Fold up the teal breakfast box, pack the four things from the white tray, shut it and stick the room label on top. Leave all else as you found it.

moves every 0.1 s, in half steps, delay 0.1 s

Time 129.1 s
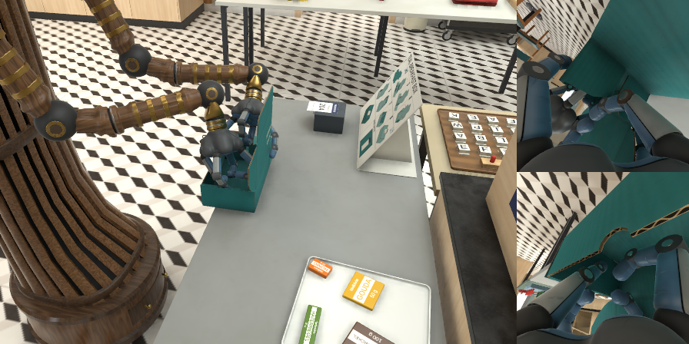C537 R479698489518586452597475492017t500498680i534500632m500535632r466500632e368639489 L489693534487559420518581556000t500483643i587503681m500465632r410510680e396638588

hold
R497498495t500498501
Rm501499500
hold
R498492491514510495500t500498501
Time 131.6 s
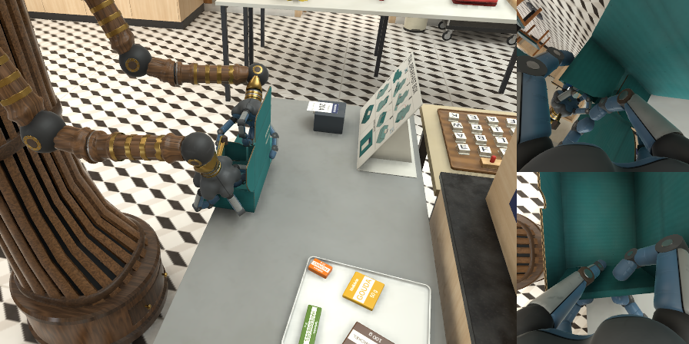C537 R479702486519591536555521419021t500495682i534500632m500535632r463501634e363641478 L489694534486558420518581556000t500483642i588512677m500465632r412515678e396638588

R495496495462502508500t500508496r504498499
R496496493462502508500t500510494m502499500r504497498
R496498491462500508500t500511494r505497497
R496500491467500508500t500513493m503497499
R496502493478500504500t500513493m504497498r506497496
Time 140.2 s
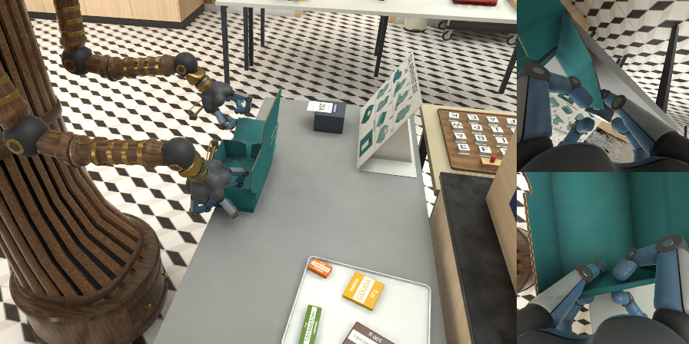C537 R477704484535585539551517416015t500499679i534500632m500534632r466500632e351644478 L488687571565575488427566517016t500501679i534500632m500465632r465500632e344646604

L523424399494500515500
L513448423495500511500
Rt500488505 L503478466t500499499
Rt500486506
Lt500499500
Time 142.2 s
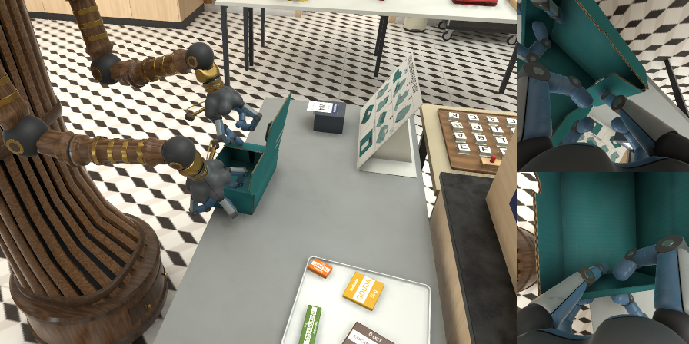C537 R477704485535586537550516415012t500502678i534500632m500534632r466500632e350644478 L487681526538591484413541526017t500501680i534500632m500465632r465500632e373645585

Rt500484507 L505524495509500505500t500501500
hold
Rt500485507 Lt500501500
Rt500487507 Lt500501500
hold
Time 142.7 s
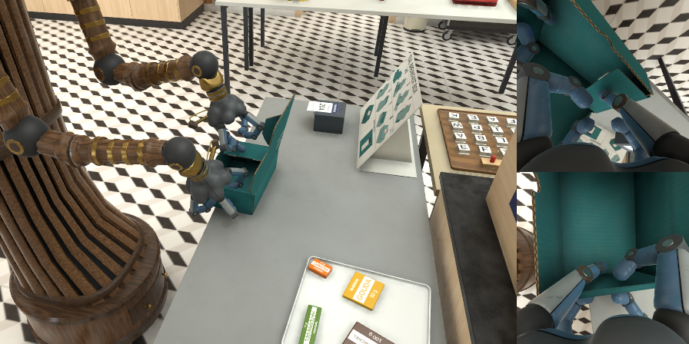C537 R477704484535586538550517415014t500500678i534500632m500534632r466500632e351644478 L487685525536593489412538528016t500501679i534500632m500465632r465500632e374644584

L501512496507500504500m500501500
Rt500485507 L502528492517500505500t500500501
Rt500484507 L504536493526500505500t500499500
L505538497531500502500t500501501
Rt500484507 L508532502529498500500t500503502
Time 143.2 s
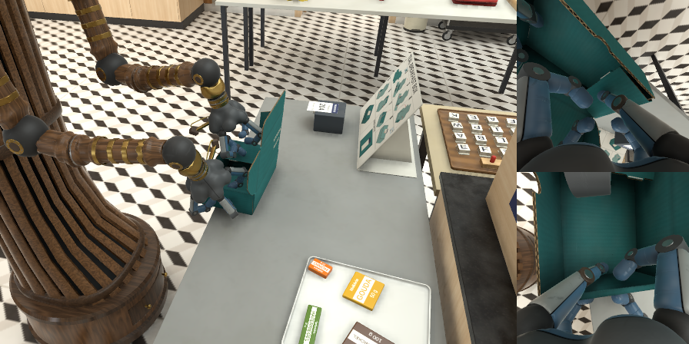C537 R477704484535586538550517415014t500501678i534500632m500534632r466500632e351644478 L488691525534594503411531533012t500498677i534500632m500466632r465500632e379642579

Rt500486507 L508522508523498498500m500499500
Rt500488507 L507516512521500498500t500504502
L505516514522500494500t500504502
L505516512523500492500t500504502
Rt500485507 L506514510521500493500t500502501
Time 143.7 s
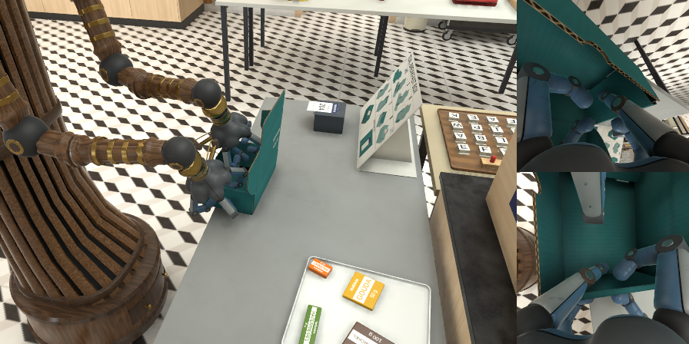C537 R477704485535586537550516415012t500503678i534500632m500534632r466500632e350644478 L490696528537590525412526539016t500501679i534500632m500465632r465500632e383641575

Rt500485507 L503508505514500495500
Rt500485507 L501502504507500498500t500502500
Lt500501500
Rt500485507
hold
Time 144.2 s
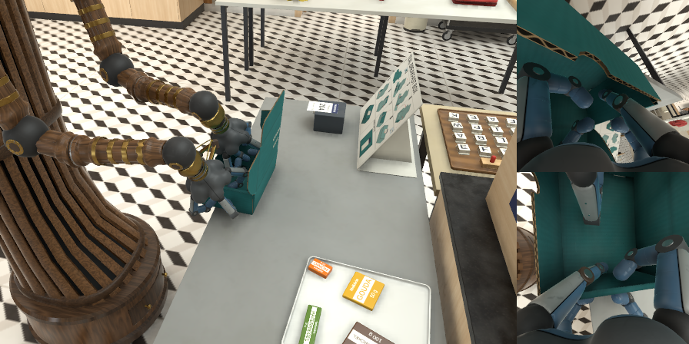C537 R477704484535586538550517415013t500501678i534500632m500534632r466500632e350644478 L491698529539586533412524541017t500502679i534500632m500465632r465500632e384640573

R494518500 L501498511499498502500
R492518498t500485507 L504496524499496504500t500499500
R491518495 L505498526502496501500
R489518495 L504500522509498498500
R489518493 L506502522511498497500
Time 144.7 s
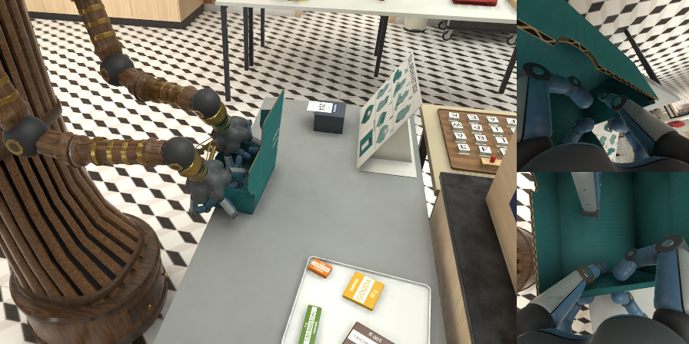C537 R477704484535586537550516415016t500498679i534500632m500534632r466500632e350644478 L491697532538586535411523541014t500499678i534500632m500465632r465500632e384640574

R488518492 L508504523507498496500
Rt500489505 L505510518504500499500
L504516516
Rt500490505 L505518514496498501500t500505502
R488518497t500491504 L504516509489498503500t500507503
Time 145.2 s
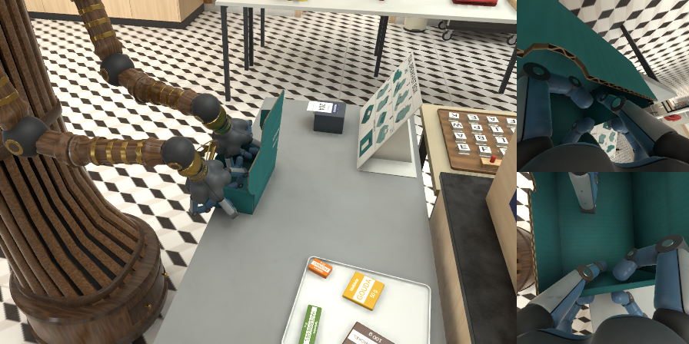C537 R477704483535586537550516415017t500498680i534500632m500534632r466500632e350644478 L492699534539585537412523541011t500496676i534500632m500465632r465500631e384640574

R490518499t500492504 L501514504482498505500t500508504
R493518502 L498516499476500506500t500506504r500500502
L497520497482500505500r500501505
R493518502t500491504 L498524499491500504500t500503502r500501508
R493518502 L498524501t500499499
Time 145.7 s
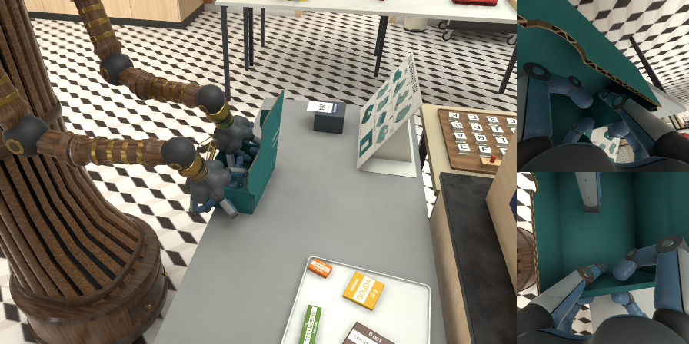C537 R477704484535586538550517415014t500500678i534500632m500534632r466500632e351644478 L492700533535590525410525537018t500503680i534500632m500465632r465499624e383641576

R495518505t500491505 Lt500498499r501502511
Rt500493504 L498512501t500497498r501502512
Rt500493504 L496496499495500503500r501502513
Rt500491505 L497482497489500503500r500502513
L497474495487500503500
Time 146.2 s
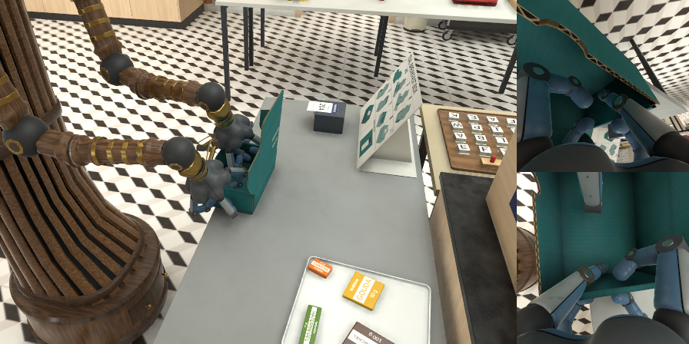C537 R477704484535586538551517416013t500502678i534500632m500534632r466500632e351644478 L491698532534592522410524537015t500500679i534500632m500465632r466501634e383641576

Rt500490505 L499478498489500501500
Rt500490505 Lr500499498
Lr500499495
Rt500489505 L498498499r500499495
Lr500499496
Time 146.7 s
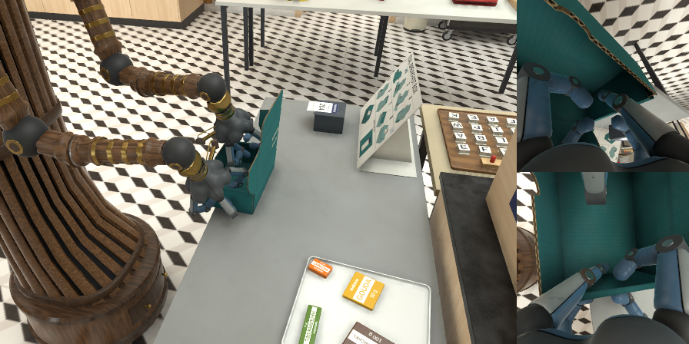C537 R477704484535586538550517415012t500502678i534500632m500534632r466500632e350644478 L491695532533593518410525535015t500500678i534500632m500465632r466500634e382641577

Rt500488506 L493484502491492502500
L488464507478480504500r500500499
Rt500489506 L486452515471472509500
Rt500487506 L487450519466466510500
Rt500487506 L493458519468464512500
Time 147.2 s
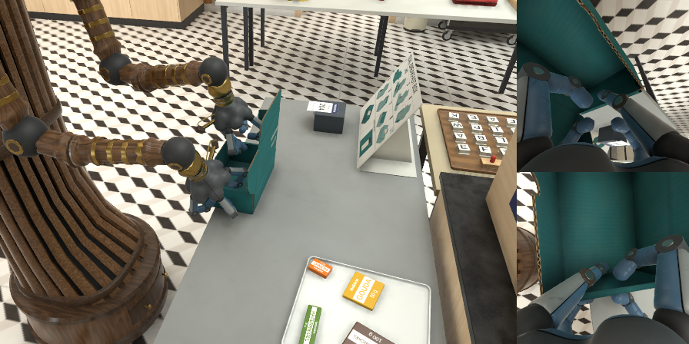C537 R477704484535586538550517415012t500502678i534500632m500534632r466500632e350644478 L488686534526596504404526511016t500500679i534500632m500465632r466500632e381642580

Rt500486506 L501468521471466515500
Rt500487506 L504482522477472515500
L505496518482478514500
L503506511489486509500m500501500
L500514506
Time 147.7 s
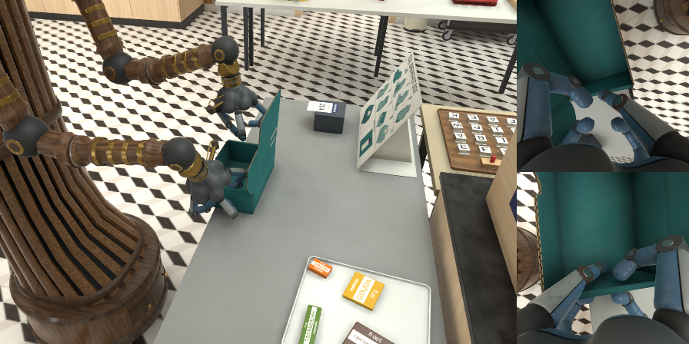C537 R477704484535586538551517416014t500500678i534500632m500534632r466500632e351644478 L488682538516598490402514485015t500500679i534500632m500465632r466500632e384642581

L499520502
L500524500
Rt500489506 L500522500
L499524502t500502501m499500500
L501524502t500503502
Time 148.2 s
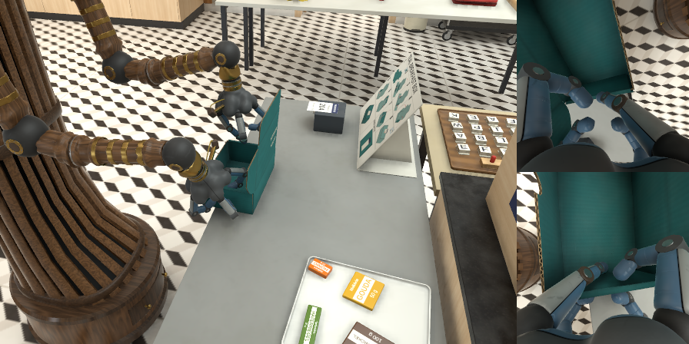C537 R477704484535586538551517415012t500502678i534500632m500534632r466500632e351644478 L488686538516598490402514484008t500494674i534500632m500466632r466500632e383642581

Lm499499500
L505508504t500507505
Rt500486506 L503492503t500510506m500499500
L501480502t500511507
Rt500486507 L499472502t500511507
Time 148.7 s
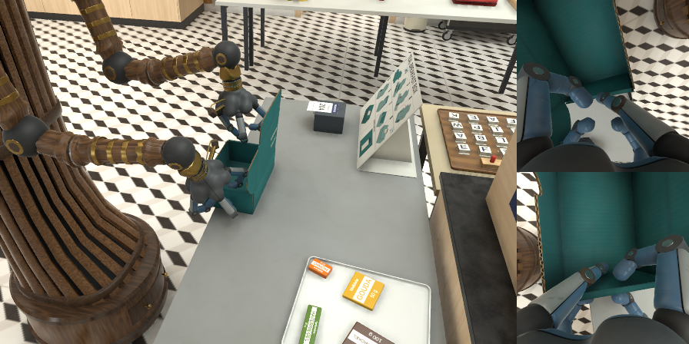C537 R477704484535586538550517415014t500500678i534500632m500534632r466500632e350644478 L488684538515598490402514484014t500500678i534500632m499466632r466500632e383642581

L500472506499512496500t500504502m501500501
L504482516499528489500t500498499
L505488526498544485500t500497498
L509486529497554481500t500497498
L510486534496560478500t500498499
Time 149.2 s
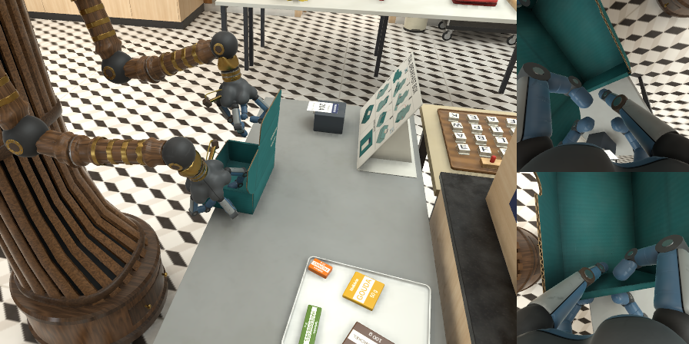C537 R477704484535586538550517415013t500501678i534500632m500534632r466500632e350644478 L490679543522596483404525514016t500501679i534500632m500466633r466500632e380643585

L511486534496562476500m500500499
Rt500486507 L511486536496562476500
L511486536496562476500
L515486535494564478500
Rt500485507 L522486533489562478500
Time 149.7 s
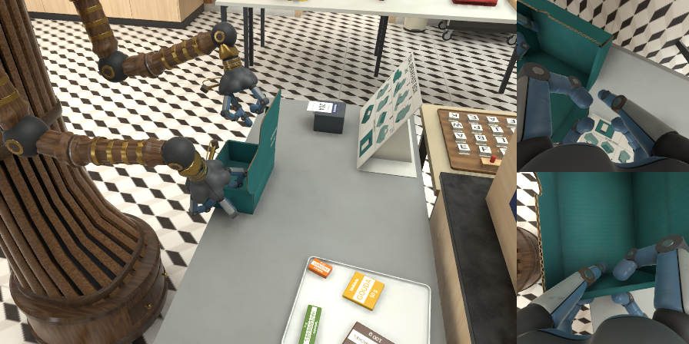C537 R477704484535586538550517415013t500501678i534500632m500534632r466500632e350644478 L494675552527589463437545563015t500500679i534500632m500466632r466500632e377644591

L540492527479556486500
L559498520466548497500e593472492
Rt500484507 L569496514458538503500
L566496508459532505500
L544498508474520505500
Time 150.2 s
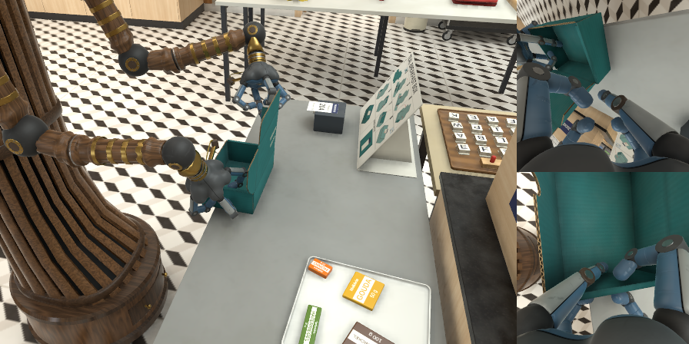C537 R477704484535586538550517415014t500500679i534500632m500534632r466500632e350644478 L509673556508570429468569565015t500500679i534500632m500466632r466500632e401636591

L516496502489508501500
hold
hold
hold
Rt500486507
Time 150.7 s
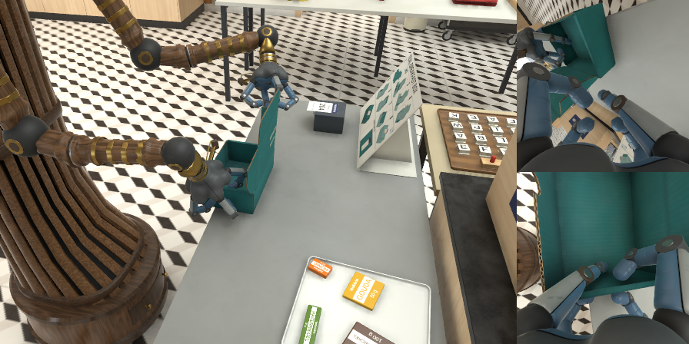C537 R477704484535586538551517415014t500500679i534500632m500534632r466500632e350644478 L511672556505567426470572563015t500500679i534500632m500466632r466500632e405634591

L500502500
L500502500
L501500498
hold
hold
L497500495498498501500
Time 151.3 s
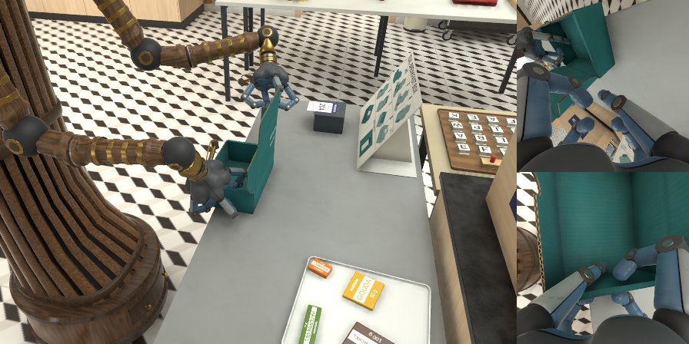C537 R477704484535586538551517415014t500500679i534500632m500534632r466500632e350644478 L511673556505567426470572563015t500500679i534500632m500466632r466500632e405634591

L494502478487486509500
L491504458474474518500
L491504450472476517500
L492502452477482515500
L479502461481470518500
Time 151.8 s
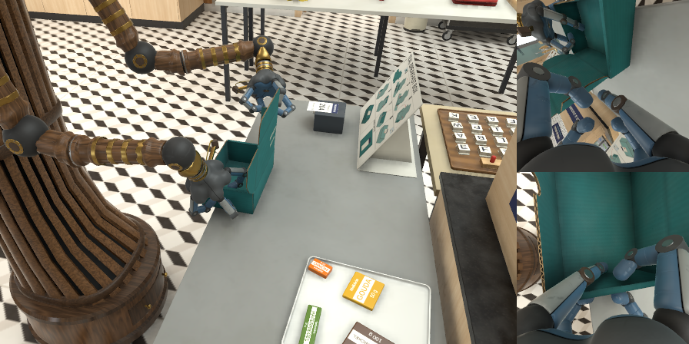C537 R477704484535586538551517415014t500500679i534500632m500534632r466500632e350644478 L510673545510553416451576542015t500500679i534500632m500466632r466500632e399637589

L462502471484454521500
L455502473485448523500
L461500467486448521500
L469500452491446516500
L477500438499444512500
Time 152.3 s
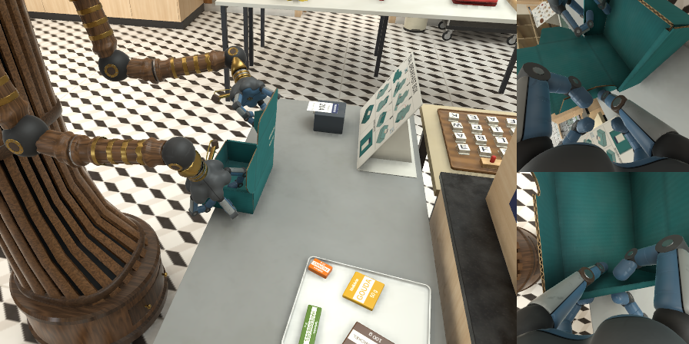C537 R477704484535586538551517415014t500500679i534500632m500534632r466500632e350644478 L501674536539549422425566504014t500499679i534500632m500466632r466500632e370645594

L494500432497448503500t500501500
L512498433493452494500
L528498443492458490500
L533498455494462490500
L534498466494472490500t500501501
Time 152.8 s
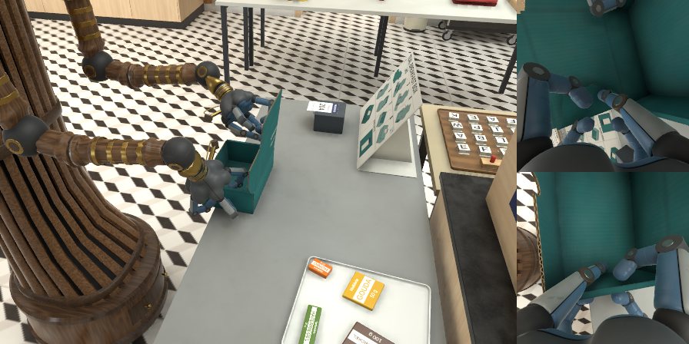C537 R477704484535586538551517415014t500500679i534500632m500534632r466500632e351644478 L506674521569546444431566470015t500500678i534500632m500466632r466500632e360646596

L532498475494482490500
L520500487496490493500
L505500495499496498500
L490498506501504502500
L475498514505512505500
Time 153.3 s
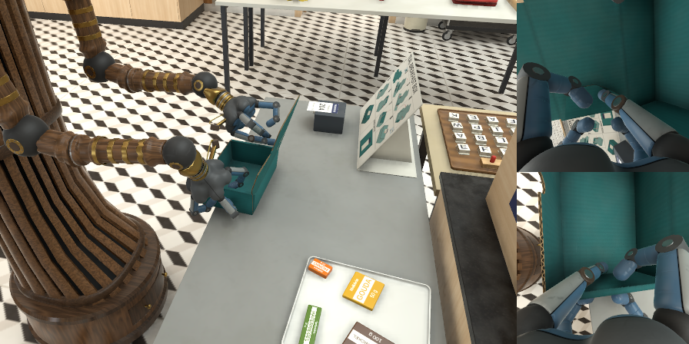C537 R477704484535586538550517415014t500500679i534500632m500534632r466500632e351644478 L510673519574542448436567463015t500500679i534500632m500466632r466500632e361646595

L466498526507522506500
L463498536507532506500
L467498547506540508500
L473498555507544506500
L486498552503540503500t500500499
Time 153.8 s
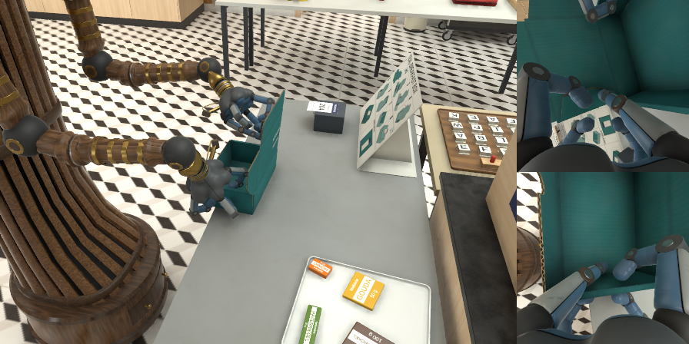C537 R477704484535586538550517415014t500500679i534500632m500534632r466500632e351644478 L501673529554549432425565488015t500501679i534500632m500466632r466500632e361646597

L497498541498532499500
L507498535497530495500
Rt500485506 L511498536500534494500t500499500
L494498531499524496500
L468496525502508501500
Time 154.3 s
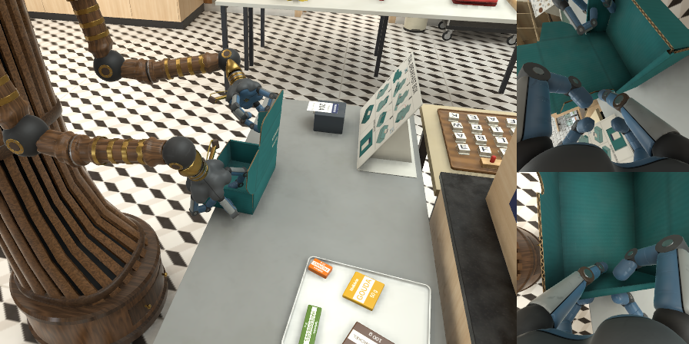C537 R478704484535586538550517415016t500499679i534500632m500534632r466500632e351644478 L500673539535547419427568507015t500500679i534500632m500466632r466500632e371645594

L444490516518496509500
L433482509532488519500
Rt500488506 L444484501526478528500
Rt500489506 L464492496514468533500
L480500490501464535500
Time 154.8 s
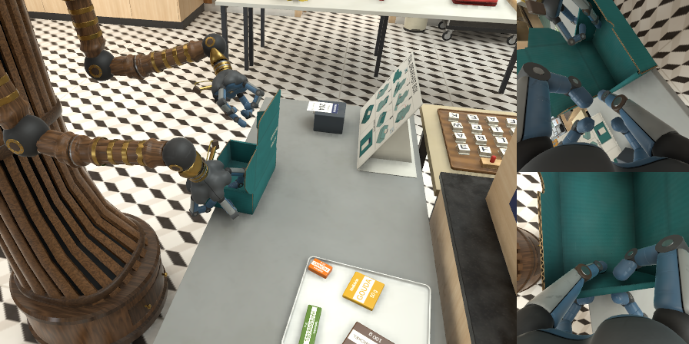C537 R477704484535585539551518416016t500498679i534500632m500534632r466500632e351644478 L486671542535567435414550505014t500500679i534500632m500466632r466500632e360646598

L492504492493460533500
Rt500490505 L494506490491460533500
Rt500490505 L494506490491460533500
Rt500491505 L492504490491460533500
L493506488489460532500
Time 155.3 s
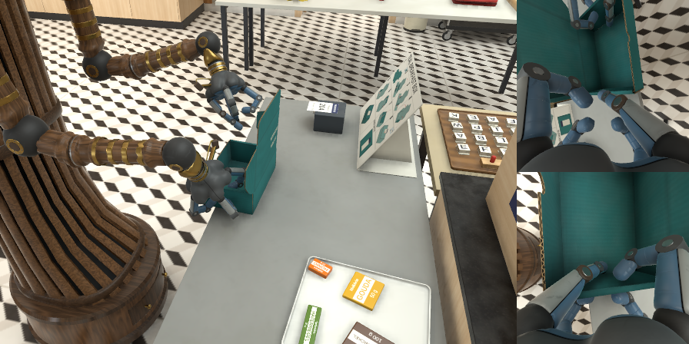C537 R477704484535585539551518416015t500499678i534500632m500534632r466500632e351644478 L484673540536574443408519467014t500500679i534500632m500466632r466500632e360646597

Rt500492505 L497514487493460533500
Rt500490505 L502528486497464534500
Rt500490505 L512552480502480530500
L522576479510498523500
Rt500489505 L528584483510510517500
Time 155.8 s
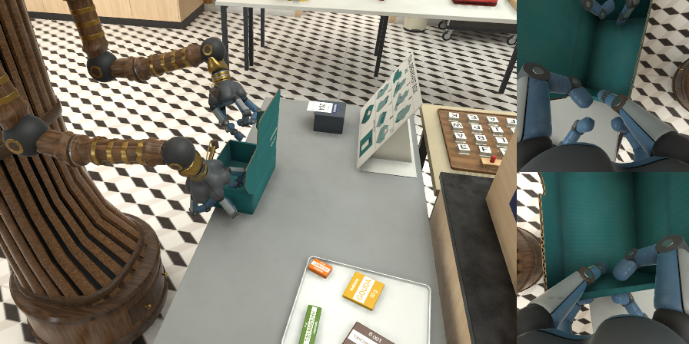C537 R477704485535586538551517415014t500501678i534500632m500534632r466500632e350644478 L487685535526583451417494445014t500500679i534500632m500466632r466500632e368646592

L527582491507514512500
L517568498503510505500
L506552502502506501500
Rt500491505 L499538502
L497528503
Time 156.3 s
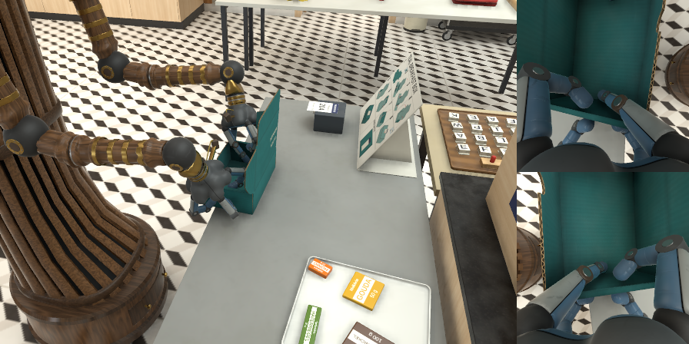C537 R477704484535585539551518416015t500500679i534500632m500534632r466500632e351644478 L491703534517586452413490452014t500500679i534500632m500466632r466500632e376644588

Rt500491505 L499520504500498500500
L499516504
hold
Lt500501501
Rt500488505
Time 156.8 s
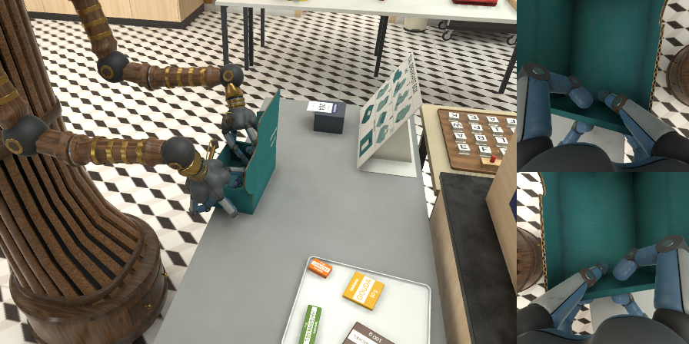C537 R477704485535586538550517415013t500502678i534500632m500534632r466500632e350644478 L491704534517586451413490451014t500499678i534500632m500466632r466500632e376644588

Lt500502501
R494516498t500488506
R498504501500504506500 L505516504502504501500
R501488502495510509500 L510516503502506501500t500502501
R503472503492502512500 L510516501
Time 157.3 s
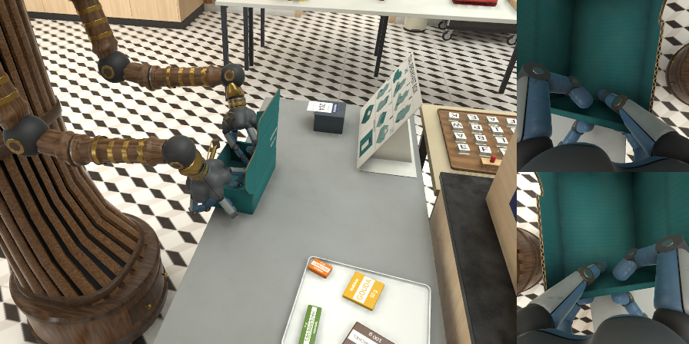C537 R477704484533587535547517413023t500492683i534500632m500534632r466500632e351644478 L491704534516586451412490454015t500501679i534500632m500466632r466500632e378644588

R503460503489490511500t500503498 Lt500501500
R503458505484480506500t500508496
R500464506480472499500t500509496 L497516503
R500472506464458494500t500506497 Lt500502501
R501480511448446494500
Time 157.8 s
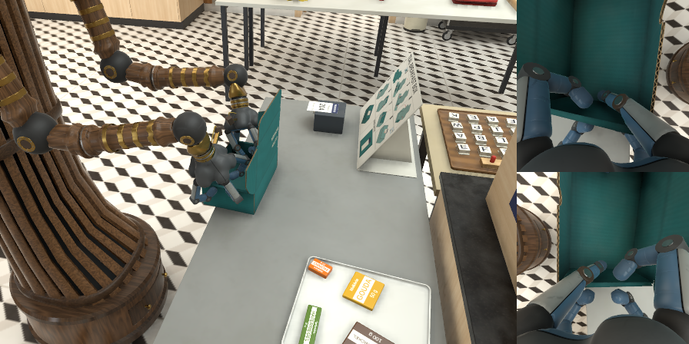C537 R477695485525594523565502424015t500499680i534500632m500534632r466500632e357643479 L492704534516586451412490454013t500499677i534500632m500466632r466500632e379643587

R503488511447452498500t500501499 Lt500501501
R501496511456464503500
R502500509459470505500 Lt500502502
R502502509459472505500 Lt500503502
R500508508452470510500 Lt500504503
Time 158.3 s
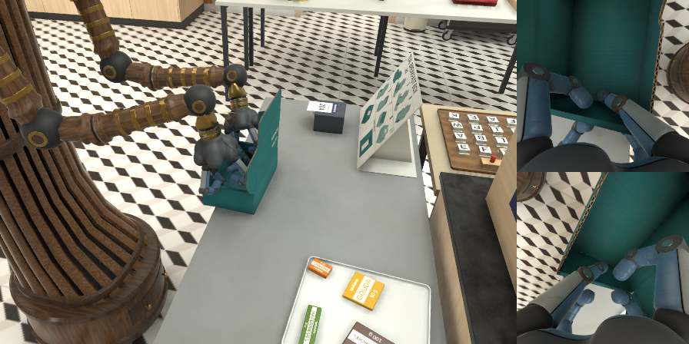C537 R478694486520597489588477458014t500500679i534500632m500534632r466500632e362641483 L492704534516586451412490454013t500498678i534500632m500466632r466500632e379643587

R498516508442468515500
R500518506444478516500 Lt500505503
R501518502455492513500 L496516505t500501500
R500512494469500508500 L498516508t500500499
R495506488480500505500 L497516510t500501500
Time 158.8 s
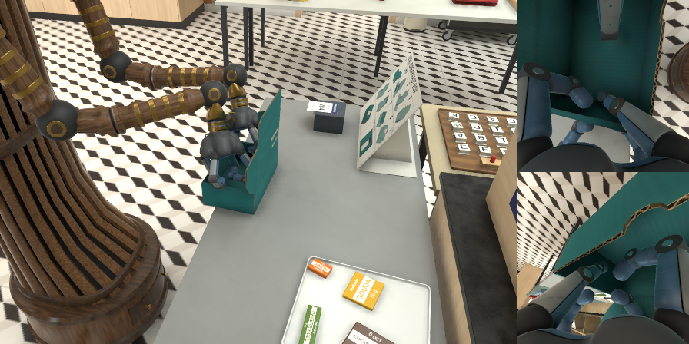C537 R478698485512586451596477483014t500500679i534500632m500534632r466500632e370638488 L493704534516585451412490454014t500499678i534500632m500466632r466500632e379643587

R493502486489500501500 L497516512t500505502
R494502484496502501500 L497516512t500505502
R494510484498502501500 L497518510
R495518486t500497502
R497518489504502499500 L494518507502502501500
